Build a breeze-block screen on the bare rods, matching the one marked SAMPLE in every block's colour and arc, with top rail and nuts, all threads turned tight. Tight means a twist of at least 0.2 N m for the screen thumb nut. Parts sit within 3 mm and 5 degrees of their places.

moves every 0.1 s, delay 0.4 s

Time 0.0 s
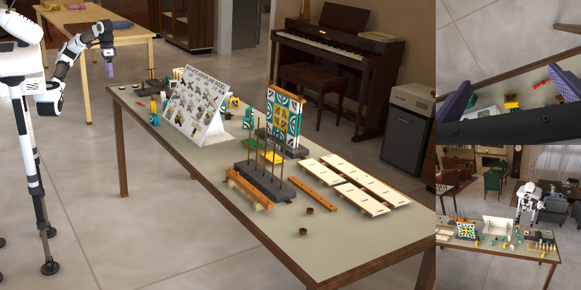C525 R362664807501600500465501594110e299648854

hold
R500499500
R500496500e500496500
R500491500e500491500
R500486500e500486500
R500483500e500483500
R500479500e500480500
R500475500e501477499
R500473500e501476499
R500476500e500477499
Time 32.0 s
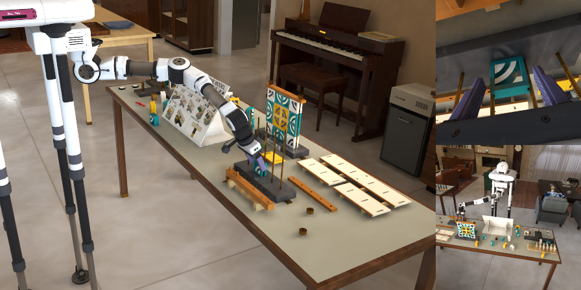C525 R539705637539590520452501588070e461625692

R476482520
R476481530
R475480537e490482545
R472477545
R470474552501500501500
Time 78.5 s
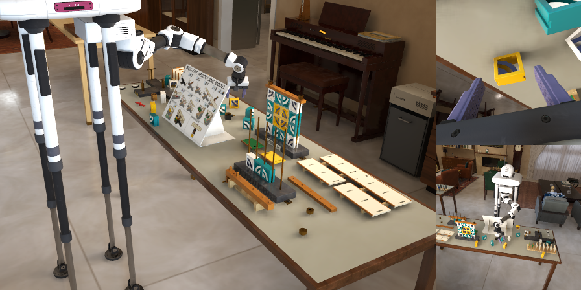C525 R524702830495590543401500489073e444618818

R499512508
R499507505
hold
R500500500
hold
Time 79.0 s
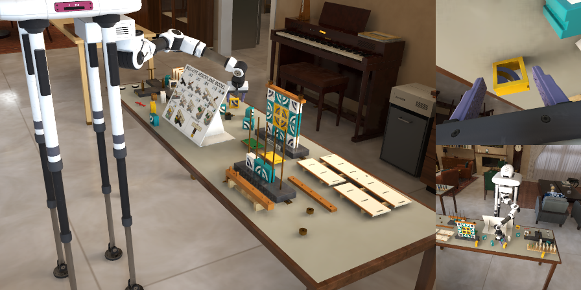C525 R524711834495590543401500488068e445623818

hold
R500500500500500500460
R500500500500500500460
R500500500500500500460
hold
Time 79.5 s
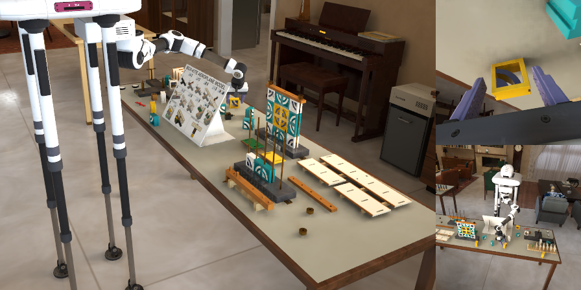C525 R524711835495590543401500488068e444623818

R500500500500500500460
R500500500500500500490
R500500500500500500490
R500500500500500500490
hold
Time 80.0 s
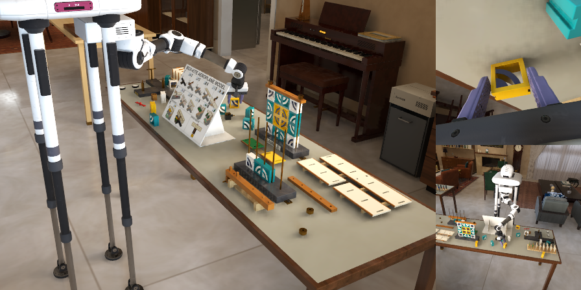C525 R524711835495590543401500488053e444623818

hold
hold
hold
hold
R500489497
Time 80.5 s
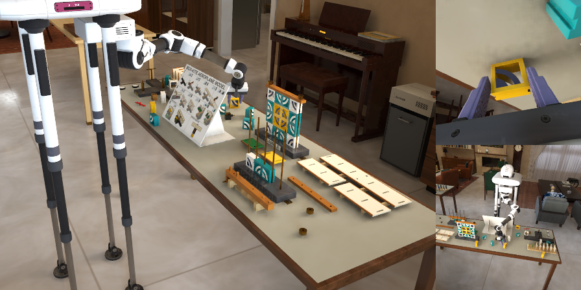C525 R524711835495590543401500488053e444623818

R501477493500501500500
R502468487499502500500
R501467482499503500500
R502466478499504501500
R502466473499504501500
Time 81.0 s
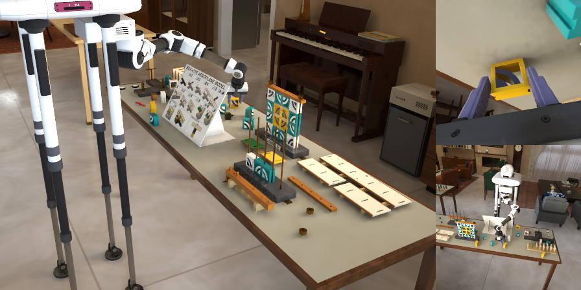C525 R524709834495590543401500489053e444620818

R503461465499505501500
R503455459499507500500
R504450454498508500500
R504450453498507501500e504476492
R504450452498507501500
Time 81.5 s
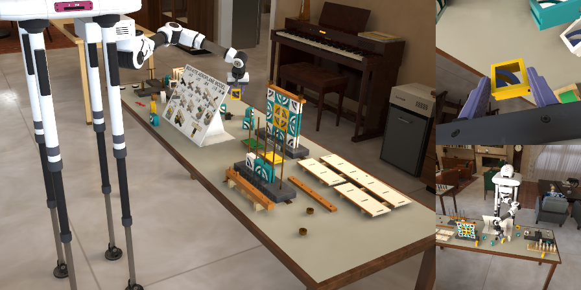C525 R525692823497591542400499495053e443609817

R504450453499508501500
R504449453499508500500
R504450451499508500500
R504455448498508500500
R505461444499510501500
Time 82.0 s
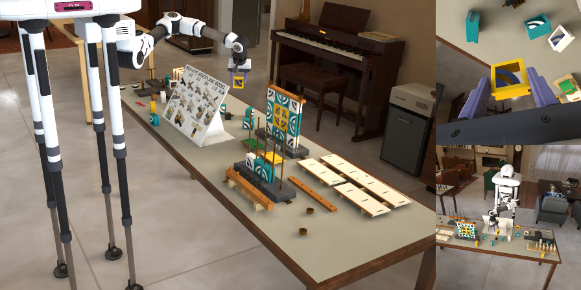C525 R527664799503592540400499509053e445596813

R505469439499510501500
R505477435499511500500
R505486433499511500500
R506493432499512500500
R506498431499512500500
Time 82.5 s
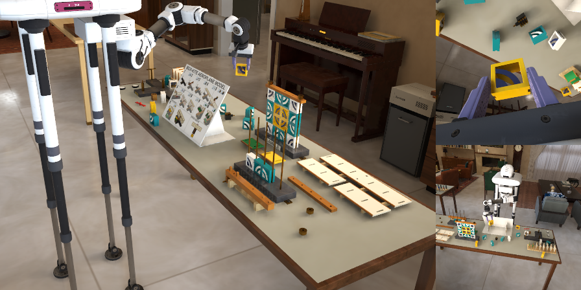C525 R529643772508592538403499525053e452585803

R506499431499512499500
R505500432500512499500
R505500432500512499500
R505500431500512499500
R506499431500511499500
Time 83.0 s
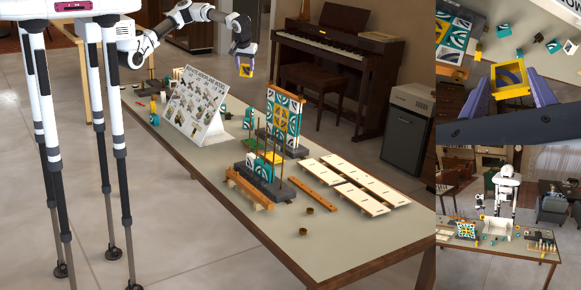C525 R532639737516593534410499544053e466583788

R506499431500511499500
R505499431500512499500
R505500431501512499500
R505499431501512499500
R505499430501512498500
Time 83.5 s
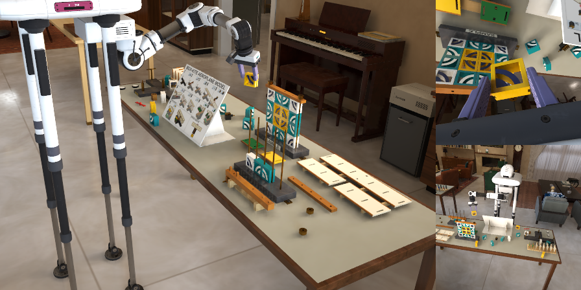C525 R534639706523592531420500559053e480583765

R505499432501512498500
R505500438501511498500
R504500446501509499500
R503500459500507499500
R503500469500506499500
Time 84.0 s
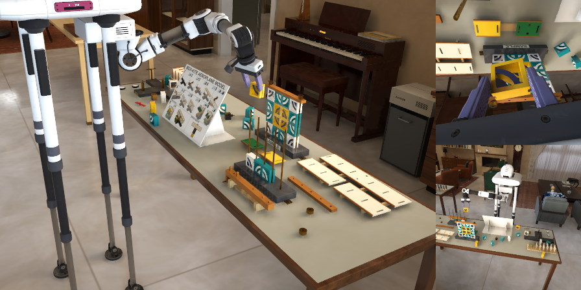C525 R537639671530591527433499575053e486587736

R503501475500505498500
R502503476501504499500
R502505476501504499500
R502507478501504499500
R502511484500503499500
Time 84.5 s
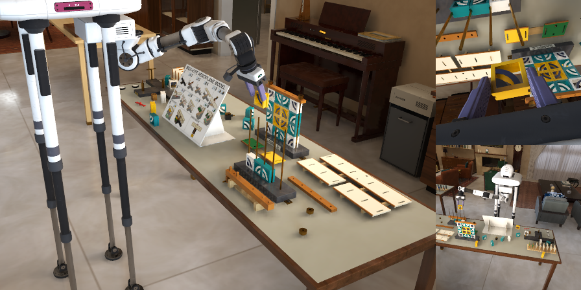C525 R538639648535591524444499583053e485590717

R501513489
R501510494500501500500
hold
hold
hold
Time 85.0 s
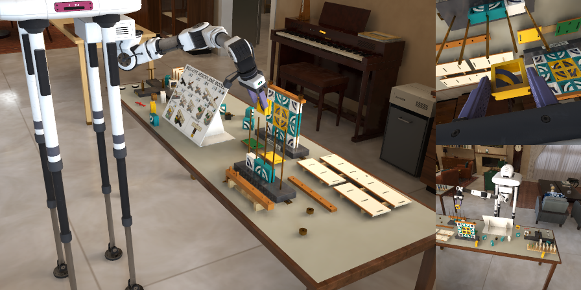C525 R539643638537590523449499586053e484594708

hold
R498502501499501499500
R497504501
R498505501
R499504499
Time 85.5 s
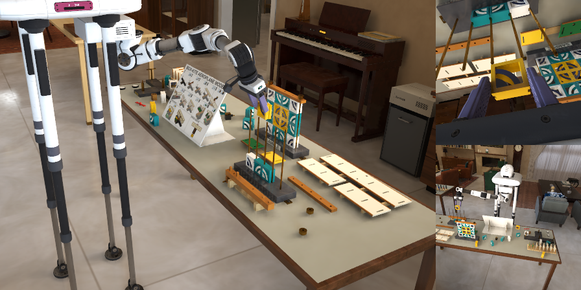C525 R539645637537590523450498587053e484595707

R500504499
R500504500
R500505500
R500506500
hold
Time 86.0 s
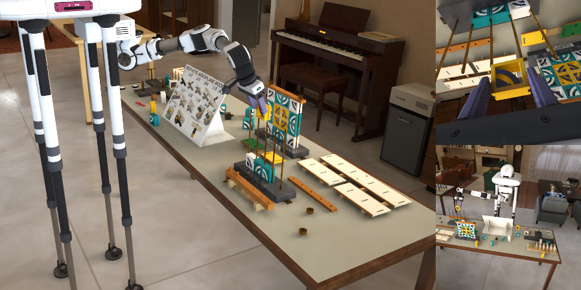C525 R539647637538590522451500587053e485595709

hold
hold
R500507500
R500514500
R500519500
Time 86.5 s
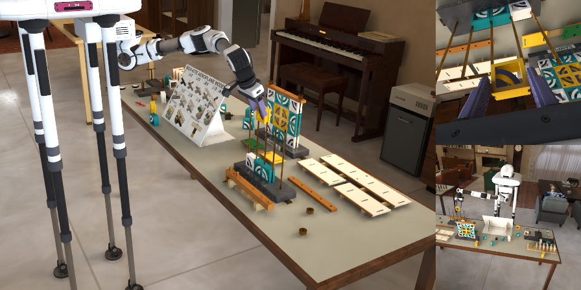C525 R539650637538590522451500587053e485596709

R500520500
R500527500
R501535500
R501542500
R501545500
